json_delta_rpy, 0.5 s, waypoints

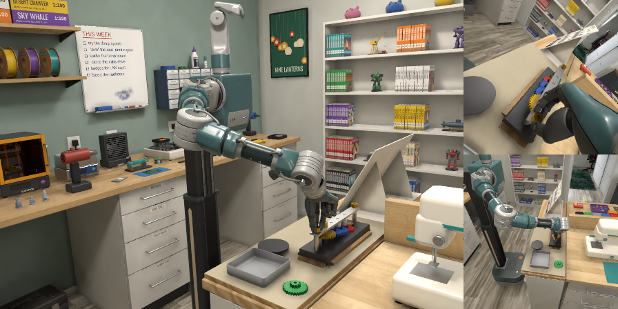R 543 -230 115, -1 1 -100, -8 100 1, 13, tips 16 32 124, 23 61 125, 6 59 125, -10 43 56, -22 42 51. Base. Camera 990 -1192 550, -59 78 -20, 80 60 -5

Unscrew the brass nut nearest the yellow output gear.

{"arm": {"position": {"x": -0.6, "y": 0.8, "z": 0.3}, "rotation": {"roll": 0.0, "pitch": -0.3, "yaw": 59.8}, "grip": 0.00, "thumb": {"thumb_x": -0.3, "thumb_y": 20.2, "thumb_z": -7.0}, "index": {"index_x": -1.8, "index_y": -11.3, "index_z": -3.9}, "middle": {"middle_x": -0.3, "middle_y": -7.9, "middle_z": -3.4}, "ring": {"ring_x": -0.2, "ring_y": 0.2, "ring_z": -0.3}, "little": {"little_x": 0.4, "little_y": 0.0, "little_z": -0.1}}, "base": {"forward": -0.1, "left": -0.2, "turn_left": 0.0}}
